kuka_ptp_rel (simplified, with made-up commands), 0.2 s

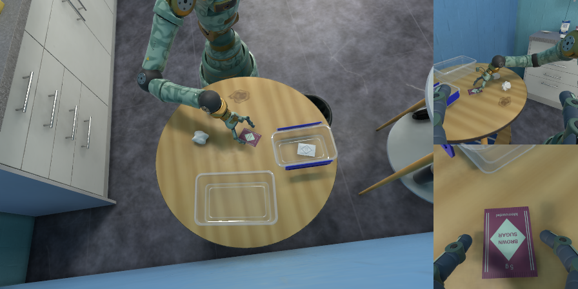R joints 17 55 -12 111 53 -56 96, 458 -265 23, 66 24 -71, 33 -94 -1, 55, tips 0 -33 96, 0 33 97. L joints 56 39 -6 100 -50 89 -129, 379 133 309, -15 -98 -12, -99 15 -1, 83, tips 0 50 96, 0 -49 97. Torso joints 267. Camera 738 -477 800, -38 13 -92, 65 75 -16

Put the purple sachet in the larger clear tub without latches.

R: PTP_REL {A1 -0.23, A2 -1.22, A3 -0.85, A4 -1.46, A5 -1.01, A6 1.27, A7 -0.84}
R: GRIP(54.8)
